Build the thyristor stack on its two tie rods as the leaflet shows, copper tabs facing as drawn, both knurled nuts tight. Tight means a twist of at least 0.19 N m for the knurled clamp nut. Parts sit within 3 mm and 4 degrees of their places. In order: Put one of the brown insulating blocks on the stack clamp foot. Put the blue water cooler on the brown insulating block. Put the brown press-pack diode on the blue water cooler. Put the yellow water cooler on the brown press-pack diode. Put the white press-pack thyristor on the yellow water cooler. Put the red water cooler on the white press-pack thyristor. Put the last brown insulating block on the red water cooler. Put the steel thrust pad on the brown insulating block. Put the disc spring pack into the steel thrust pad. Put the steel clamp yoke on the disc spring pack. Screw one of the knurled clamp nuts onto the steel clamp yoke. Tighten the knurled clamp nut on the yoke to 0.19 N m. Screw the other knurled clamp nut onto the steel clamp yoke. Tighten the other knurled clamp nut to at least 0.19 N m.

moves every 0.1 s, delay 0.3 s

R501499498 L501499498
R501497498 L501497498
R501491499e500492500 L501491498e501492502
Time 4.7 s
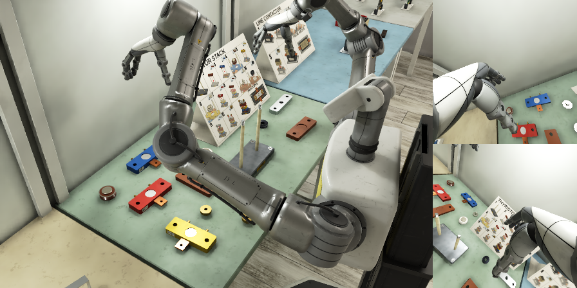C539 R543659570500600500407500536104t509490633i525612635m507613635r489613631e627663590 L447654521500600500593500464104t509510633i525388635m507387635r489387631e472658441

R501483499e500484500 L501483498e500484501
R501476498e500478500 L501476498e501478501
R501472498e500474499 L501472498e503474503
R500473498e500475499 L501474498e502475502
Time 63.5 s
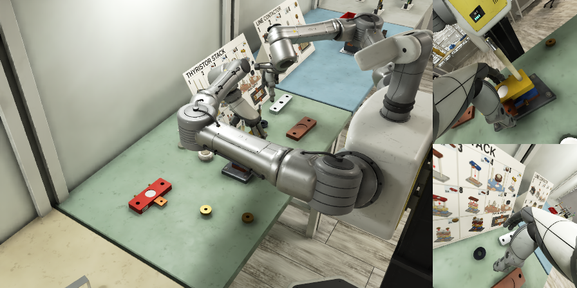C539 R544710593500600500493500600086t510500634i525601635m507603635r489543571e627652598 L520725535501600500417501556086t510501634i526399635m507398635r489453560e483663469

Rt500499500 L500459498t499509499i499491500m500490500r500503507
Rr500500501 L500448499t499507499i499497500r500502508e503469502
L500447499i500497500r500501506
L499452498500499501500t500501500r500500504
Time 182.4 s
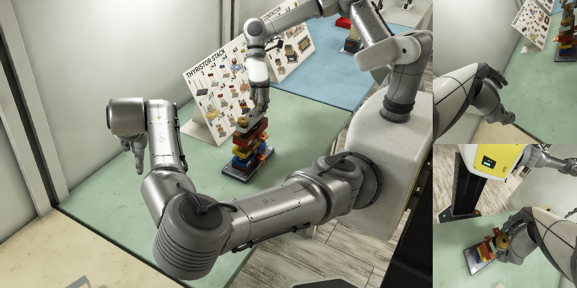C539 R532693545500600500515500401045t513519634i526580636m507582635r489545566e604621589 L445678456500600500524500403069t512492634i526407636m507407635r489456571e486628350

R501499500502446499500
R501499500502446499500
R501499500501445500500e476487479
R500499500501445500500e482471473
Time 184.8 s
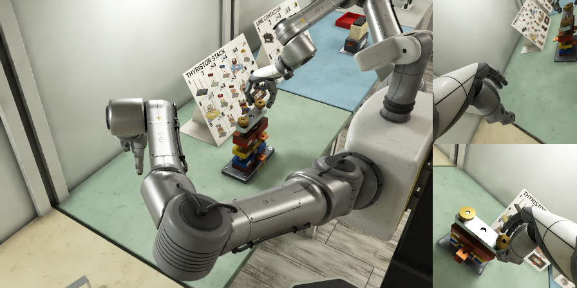C539 R532693545500600500410500544043t514521634i526580636m507580635r489544571e618611586 L445678455500600500524500403069t512492634i526407636m507407635r489456571e486628350

hold
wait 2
R502499500500502499500t500503500i500496500m500497500
R502499500500503500500t501504500i500494500m500495500
R501499500500504500500
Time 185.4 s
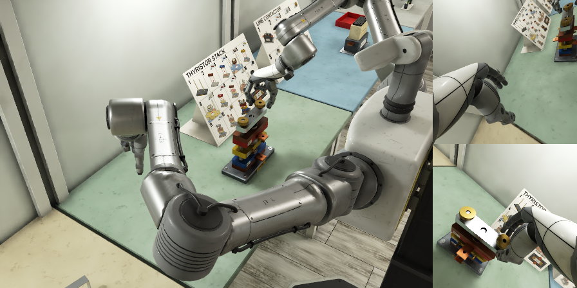C539 R532693545499600500410500544043t514521634i526580636m507580635r489544571e618611586 L445678455500600500524500403069t512492634i526407636m507407635r489456571e486628350

R501499500500504500500t501503500i500494500m500495500
R501499500500504500500t500503500i500494500m500495500
R501500500500504500500t500503500i500494500m500495500
R502500500500508500500t500503501i499499500m500501500
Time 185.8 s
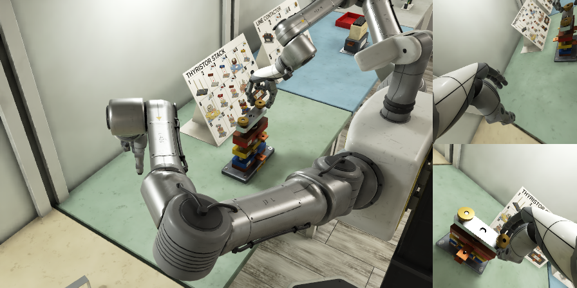C539 R532693545500600500412500548035t514524634i526575636m507576635r489544571e617610586 L445678455500600500524500403069t512492634i526407636m507407635r489456571e486628350

R502500499500514500500t500508498i499494498m500496498r500500499
R502500499500526500500t502525493i497486496m499487495r500500497
R501500500500537500500t504539484i497477492m499478491e456490483
R501499500501546499500t505541482i496475491m499477490r500500497
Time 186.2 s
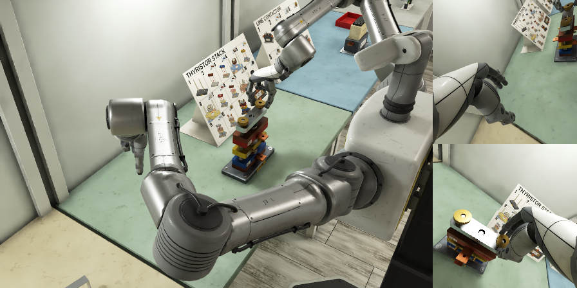C539 R532693545500600499418500557031t514526634i526573636m507574636r489544571e614610585 L445678455500600500524500403069t512492634i526407636m507407635r489456571e486628350

R502499499501551499500t505543481i496475491m499476490r500500497
R502499499501552499500t505542481r500500497e452498478
R502499500500553499500t505542481r500500497
R503499499500553500500t505542480i496475490r500501497
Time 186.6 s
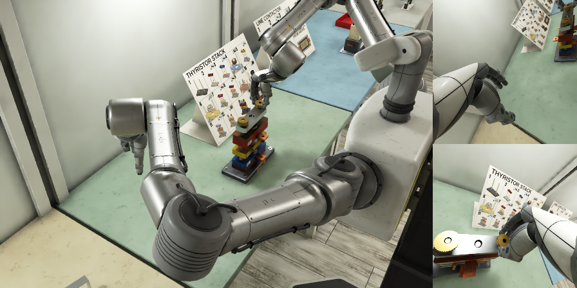C539 R532693545500600499464501593027t515529634i526571636m507573635r489544568e598606579 L445678455500600500524500403069t512492634i526407636m507407635r489456571e486628350

R503499499500552500500t505542480r500501497e474507488
R503499499500552499500t504542481r500501497e480500486
R503499499500552499500t504542480r500501497
R503499498499552500500t504542480e492511502
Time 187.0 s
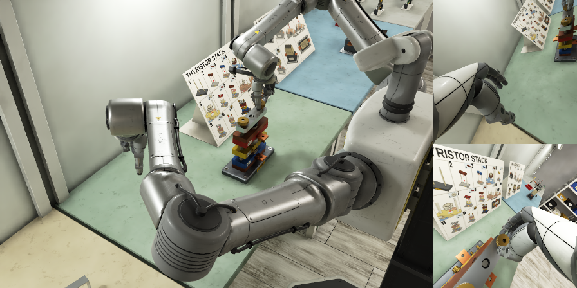C539 R532693545499600500542500591026t515529634i526571636m506572635r489544564e581607572 L445678456500600500524500403069t512492634i526407636m507407635r489456571e486628350

R503499498499553501500t504542480r500501499
R503499498499553501500t504542480
R502499498499553500500t504542481e510512514
R502499498499552500500t504543481m500478490
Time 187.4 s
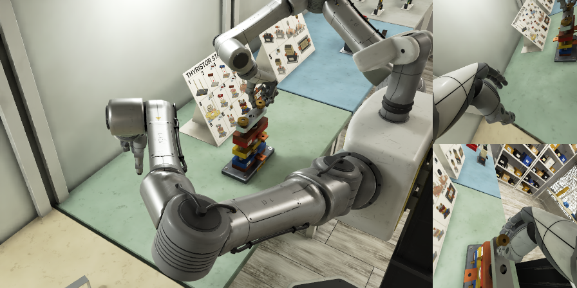C539 R532693545500600501594500534026t515529634i525571636m506572635r489546561e576609569 L445678456500600500524500403069t512492634i526407636m507407635r489456571e486628350

R501499498499552501500t504543481i497476491
R501499498499553501500t504544480
R501499498499553501500t504544480
R501499499499553502500t504544480i497477491
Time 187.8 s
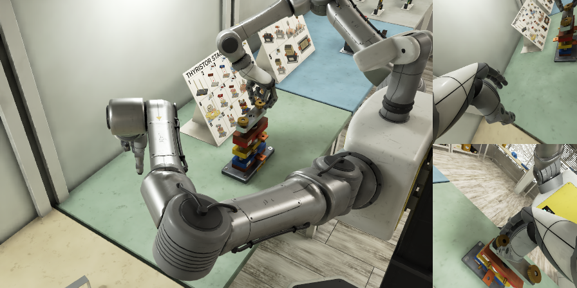C539 R532693545501600501590500456027t515528634i525570635m506571635r489546561e580613575 L445678456500600500524500403069t512492634i526407636m507407635r489456571e486628350

R501499499499553502500t504544480
R501499499499552501500t503544480
R501498499500552501500t503544480e544493506
R501499499500553501500t503544480
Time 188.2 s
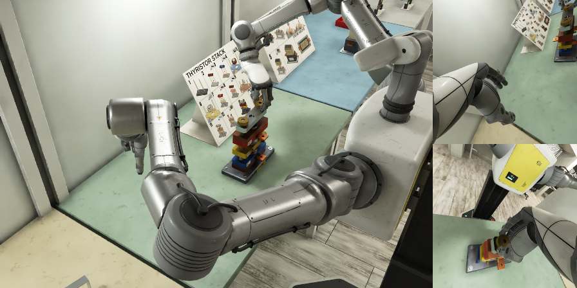C539 R532693545501600501531501405026t515528634i526569635m506571635r489546561e596615583 L445678456500600500524500403069t512492634i526407636m507407635r489456571e486628350

R501499500500551502500t503544480e541496503
R501498500500541502500t503544480e531499502
R501498500499529502500t503544480e520498500
R501498500500516501500t503544480
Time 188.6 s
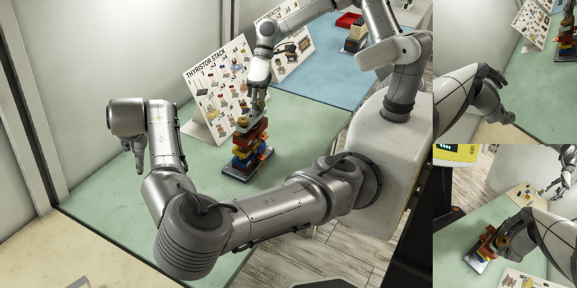C539 R532693545502600500454501411026t515528634i527569635m506571635r489546561e615612586 L445678455500600500524500403069t512492634i526407636m507407635r489456571e486628350

Rt503544480
Rt503543480
Rt503544480
Rt503544480
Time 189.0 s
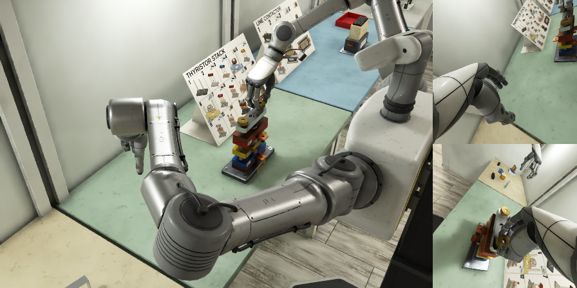C539 R532693545501600500425500434026t515528634i527569635m506571635r489546561e625610586 L445678456500600500524500403069t512492634i526407636m507407635r489456571e486628350

Rt503543480
Rt503543480
R501497500t503543480
Rt503543480
Rt503543480
Rt503543480
Rt503543480
Rt501524493i497488497m500488496
R501497500500498500500t500501500i500499500m500499500
R501497500500496500500t500499500i500501500m500501500
R501498500500495500500
R501499500500488500500t500500499i500500499m500500499
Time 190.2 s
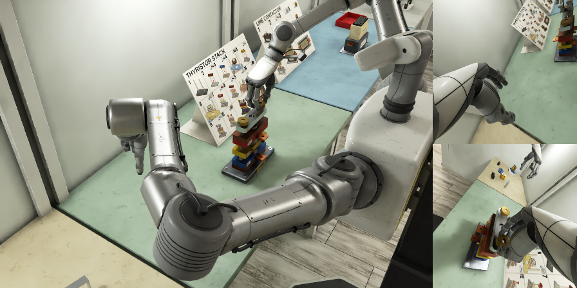C539 R532693545500600500425500434026t515528634i527569636m506572636r489546561e625610586 L445678456500600500524500403069t512492634i526407636m507407635r489456571e486628350

R501499500500475500500i500501499m500501499
R501500500500463500500t500497499i500505499m500505499
R501501500500455500500t499494500i499510500m500508500r500498505
R501500499500451499500t499495500i498509500r500497507
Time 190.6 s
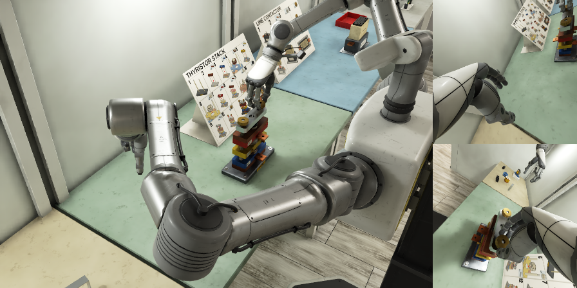C539 R532692545500600500433500426031t514525634i528572636m506573636r489546561e624612587 L445678455500600500524500403069t512492634i526407636m507407635r489456571e486628350

R501500499500449499500t500498500i498504500m500503500r500497507
R501500499500449499500t500501501i499500500r500499506
R501500499501449499500m500499500e451504487
R501500499501449499500
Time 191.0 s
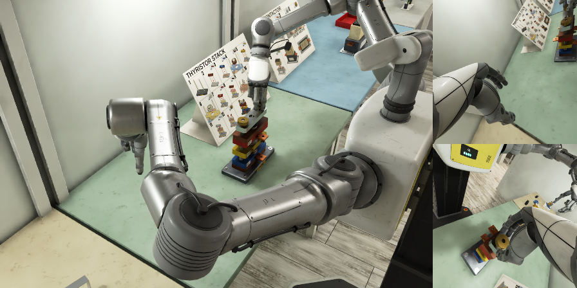C539 R532692545500600500490500400044t514520633i527580635m507580635r489544565e611619589 L445678456500600500524500403069t512492634i526407636m507407635r489456571e486628350

R501499499501449499500
R502500499501449499500e462497481
R502500500502449499500r500500501
R501499500502449500500
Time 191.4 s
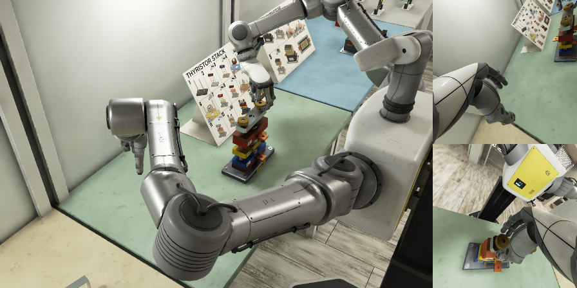C539 R532692545499600499563500422043t514521634i526580635m506580635r489543571e592621585 L445678455500600500524500403069t512492634i526407636m507407635r489456571e486628350

R501499500501449500500e480483479
R502499500501449500500e484469472
R502499499502449500500e490470475
R502499500502449500500
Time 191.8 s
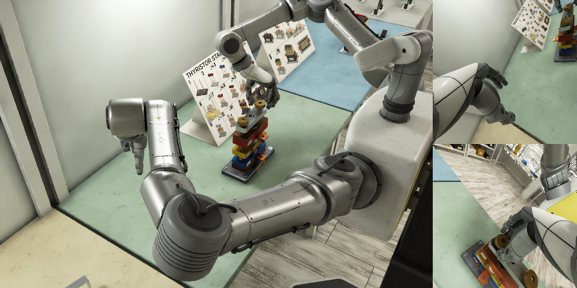C539 R532692545499600499599501488043t514521634i526580635m506580635r489543571e579620578 L445678455500600500524500403069t512492634i526407636m507407635r489456571e486628350

R502499501501449500500e505486494
R502499502501449500500
R502499501501449500500
R501498500501450501500e522491507
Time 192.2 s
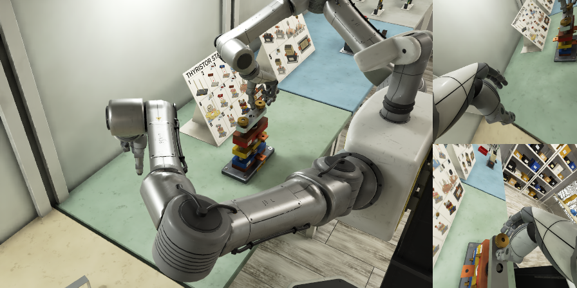C539 R532693544500600499579501561043t514521634i526580635m506580635r489543572e576609570 L445678455500600500524500403069t512492634i526407636m507407635r489456571e486628350

R501498499500450501500
R502499500500449501500
R502500501500449501500
R502500501500449501500
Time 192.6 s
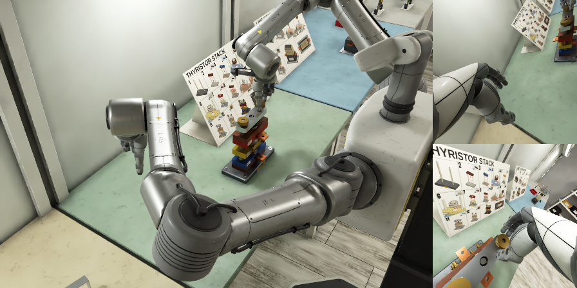C539 R532692545500600500515500599043t514521634i526580635m506580635r489543572e584604571 L445678455500600500524500403069t512492634i526407636m507407635r489456571e486628350

R502499500500450501500
R502499500500455501500
R502499500499465501500
R502499500499477501500
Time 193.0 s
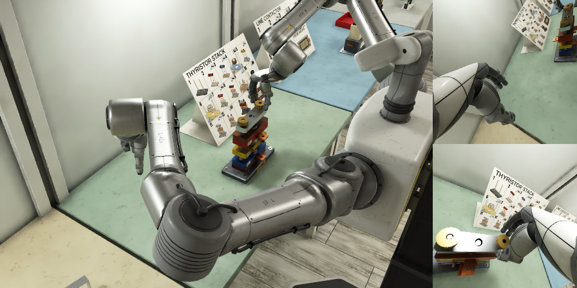C539 R532693545501600500442501581043t514521634i526580635m506580635r489543572e602606580 L445678455500600500524500403069t512492634i526407636m507407635r489456571e486628350

R501499501499490502500
hold
hold
hold
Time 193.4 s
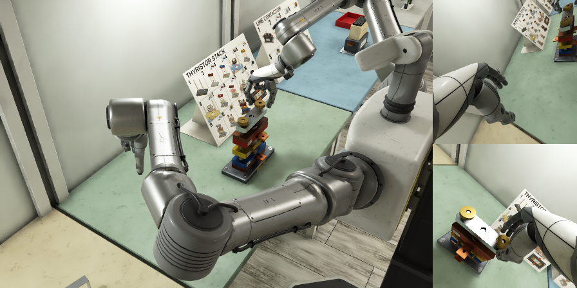C539 R532692545501600501408500540043t514521634i526580635m506580635r489543572e618612587 L445678456500600500524500403069t512492634i526407636m507407635r489456571e486628350

hold
hold
R502501499
hold
hold
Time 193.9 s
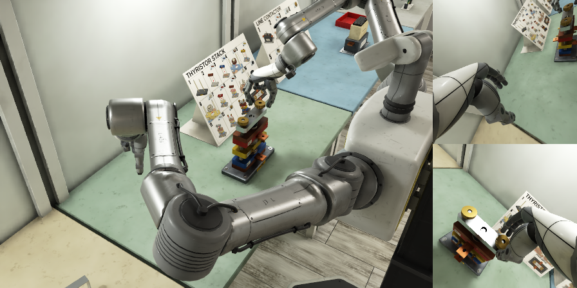C539 R532692545500600500407500538043t514521634i526580635m506580635r489543572e620612587 L445678455500600500524500403069t512492634i526407636m507407635r489456571e486628350

hold
R502500500500502500500t501504500i500497500m500497500
R501500500500503500500t501506500i500495500m500495500
R501500500500503500500
R501499500500504500500t501505500i500495500m500495500
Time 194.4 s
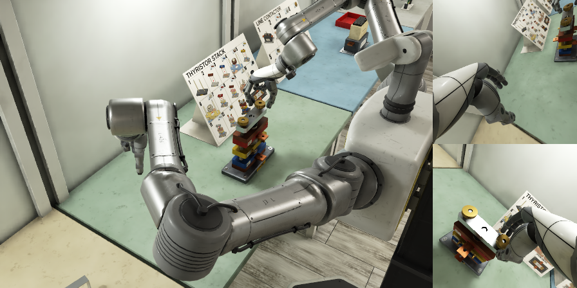C539 R532693545500600500408500538043t514521634i526580635m506580635r489543572e620612587 L445678455500600500524500403069t512492634i526407636m507407635r489456571e486628350

R501499499500504500500t500500499i500496500m500495500e493495497
R501499499500505500500i500496500m500495500
R502500500500508500500i500495500m501500500
R502500500500513500500t500501500i499500500m500499499
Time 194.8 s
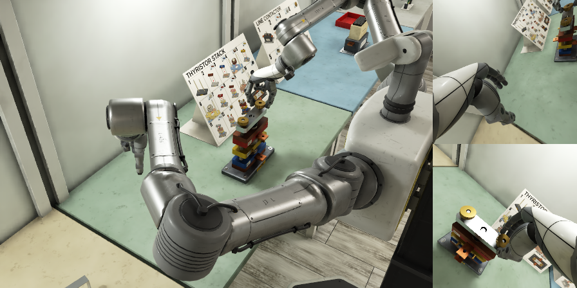C539 R532693545500600500410500543033t515526635i526575635m506575635r489543572e618612587 L445678455500600500524500403069t512492634i526407636m507407635r489456571e486628350

R502500499500525499500t501518496i499492497m500491496r500501498
R502500500500538499500t504534489i497484495m499482493r500500497e455488484
R501499499501547500500t505543481i497477492m499477490r500500497
R501499499501551500500t505542481r500500497
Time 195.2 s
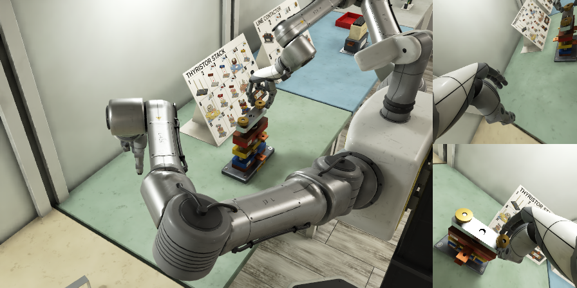C539 R532693545499600499416500554031t514525634i526572636m507574636r489543572e614610585 L445678455500600500524500403069t512492634i526407636m507407635r489456571e486628350

R501499500501553499500t505542481i497477492m499477490r500500497e450498477
R501499500500554499500t505541481r500500497
R501499500500553499500t505542481r500500497
R502499500500553499500t505541481r500501497e471509489
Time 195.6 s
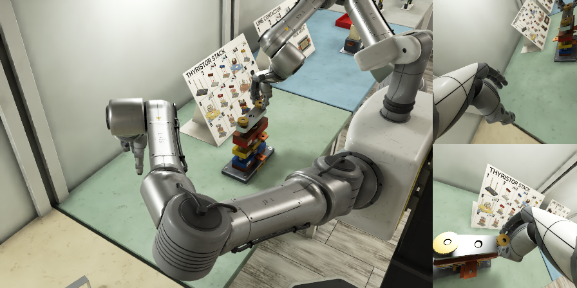C539 R532693545499600499467500594026t515530633i526572635m507572635r489543568e594606578 L445678455500600500524500403069t512492634i526407636m507407635r489456571e486628350

R502499500500553499500t505542481r500501497e478500486
R502499499500553500500t505542481r500501497e484501490
R502499499500552500500t505542481
R502499500500552500500t505541481r500501498e497514507
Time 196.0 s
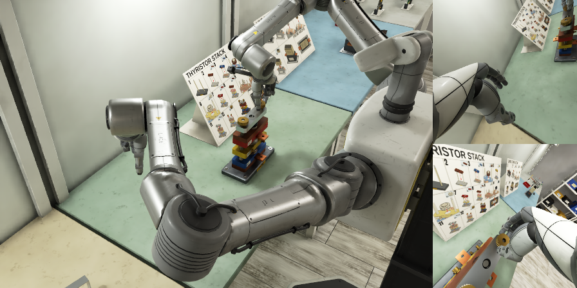C539 R532693545500600500546501589026t515529634i527571635m506572635r489544564e579608571 L445678456500600500524500403069t512492634i526407636m507407635r489456571e486628350

R502499500500553500500t505542481
R503499499499553501500t505542481r500502499
R503499499499552501500t505542481
R503499499499552500500t505542481
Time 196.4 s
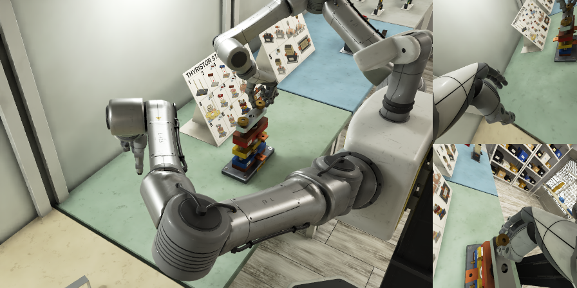C539 R532693545500600501596500528026t515530634i528571635m506572635r489545561e575610570 L445678456500600500524500403069t512492634i526407636m507407635r489456571e486628350

R502499499499553500500t505542481m499478490
R502499499500553501500t505543480
R502499499500552501500t505542481e541500517
R502499499499553501500t505543480
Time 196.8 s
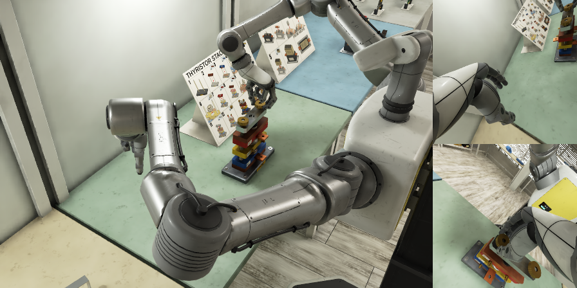C539 R532693545501600501586500450026t515529634i527571635m506571635r489547560e583615578 L445678456500600500524500403069t512492634i526407636m507407635r489456571e486628350

R502499498499553502500t505543480
R502499498500553502500t505543480e547493507
R502499499500553501500t505543480
R501499499500551501500t505543480e541494502
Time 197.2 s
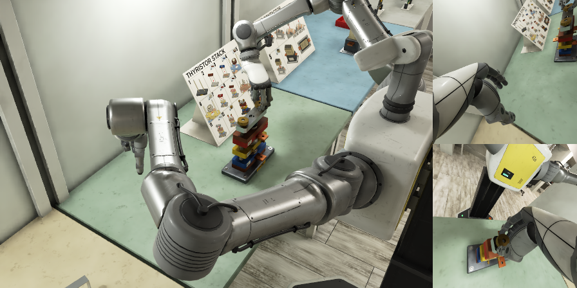C539 R532693545502600501523500403026t515529634i527570635m505571635r489547560e600615585 L445678456500600500524500403069t512492634i526407636m507407635r489456571e486628350

R501499499500541502500t505543480e532499502
R501498499500529502500t505543480e521500501
R501498499500515502500t505543480
R501498498500505501500t504543480
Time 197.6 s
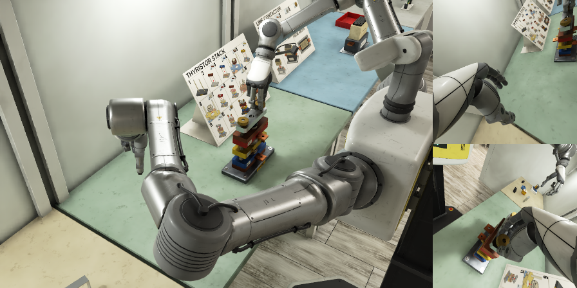C539 R532693545502600500446501416026t515529634i527570635m505571635r489547560e619611587 L445678455500600500524500403069t512492634i526407636m507407635r489456571e486628350

Rt504540483i495480493m501480491
Rt504541481i495479492
Rt503533487i496483494m500483493
R501499499500498501500t501512497i500494498m499494498
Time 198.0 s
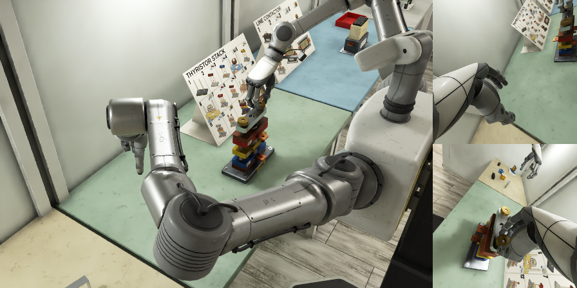C539 R532693545501600499425500434026t515529634i527570635m505571635r489547560e625611586 L445678456500600500524500403069t512492634i526407636m507407635r489456571e486628350

R501499499500496501500t500501500i501500500m499500500
R501499499501495500500t500500499m499501500
R501499499500493500500t500500499i501501500
R501499500500482500500m499501500
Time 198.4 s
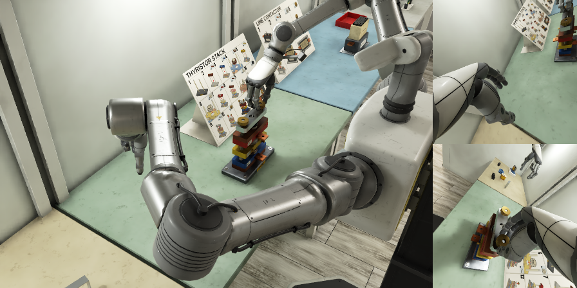C539 R532693545500600499426500433027t515528634i526571635m506571635r489547560e625611587 L445678456500600500524500403069t512492634i526407636m507407635r489456571e486628350

R501499500500468500500t500499500i500503500m500503500
R501500500500457500500t499495500i499506500m501507499r500499503
R500500500500452500500t499493500i499508500m501509499r500499505
R500500499500449499500t499495501m501505500r500499506
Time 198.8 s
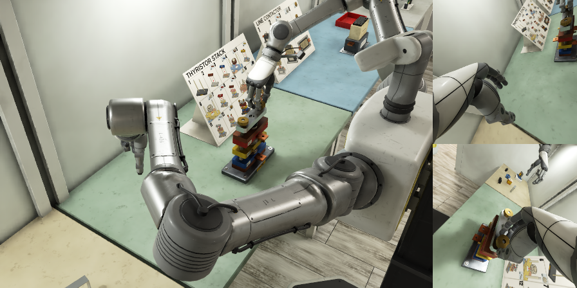C539 R532693545500600500437500422031t515526633i527572635m505573636r489547560e623614588 L445678455500600500524500403069t512492634i526407636m507407635r489456571e486628350

R501500499500448499500t500499500i499503500r500499506e448507492
R501500499501448499500r500499505
R501499499501448499500t500502500r500498504
R501499499501448499500r500499503e455500482
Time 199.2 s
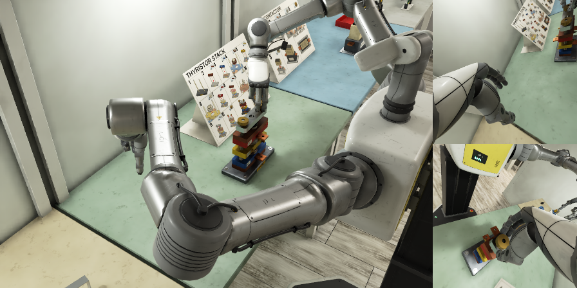C539 R532693545499600500502500400045t514520634i526580635m506581635r489546565e608621589 L445678456500600500524500403069t512492634i526407636m507407635r489456571e486628350

R501500499501448499500
R501500500502448499500r500500501
R501499500502448500500e471494481
R502499500501448500500e477483478
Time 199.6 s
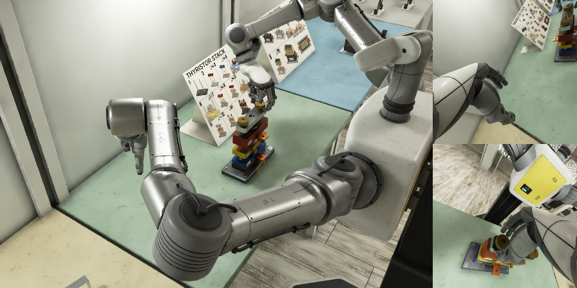C539 R532693545499600499573500431044t514521634i526580635m506581635r489544570e589622584 L445678455500600500524500403069t512492634i526407636m507407635r489456571e486628350

R502499500501448500500e483475476
R501499500502448500500e489470475
R501498500502448500500
R502498500501448500500e504483491
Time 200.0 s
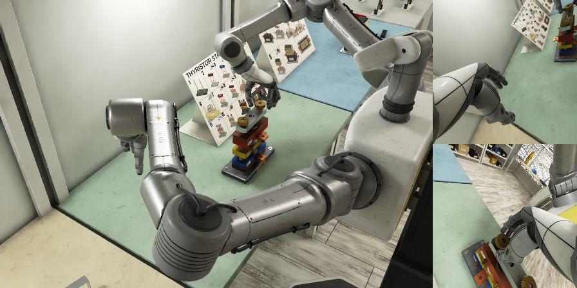C539 R532693545499600499600501503043t514521634i526580635m506581635r489544571e578618576 L445678455500600500524500403069t512492634i526407636m507407635r489456571e486628350

R502499501501448500500
R502499501501448500500
R501499500501448501500e522490507
R501499500500448501500
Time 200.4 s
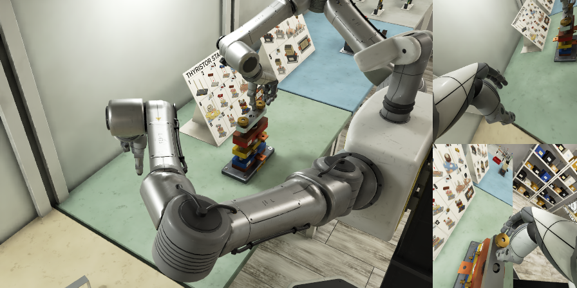C539 R532693544500600499568501573043t514521634i526580635m506581635r489544571e577607569 L445678455500600500524500403069t512492634i526407636m507407635r489456571e486628350

R502498500500448501500e537503521
R502499501500448501500
R502500501500448501500
R502499501500448501500
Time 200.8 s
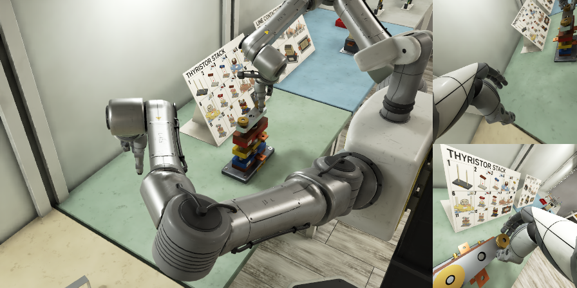C539 R532693544500600499496501600043t514521634i526580635m506581635r489544571e587603573 L445678455500600500524500403069t512492634i526407636m507407635r489456571e486628350

R502498500500450501500e556516520
R502499500499459501500
R502499500499470502500
R500499501499484502500
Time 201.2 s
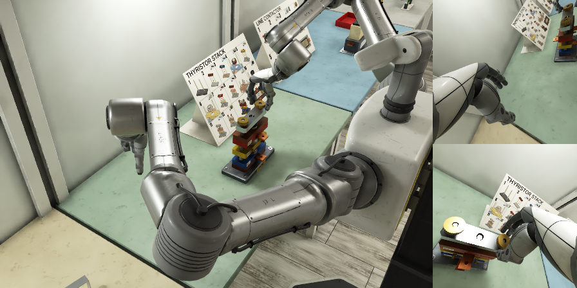C539 R532693545501600500426501568043t514521634i526580635m506581635r489544571e608608583 L445678456500600500524500403069t512492634i526407636m507407635r489456571e486628350

hold
hold
hold
R502500500500502500500t500501500i500499500m500498500
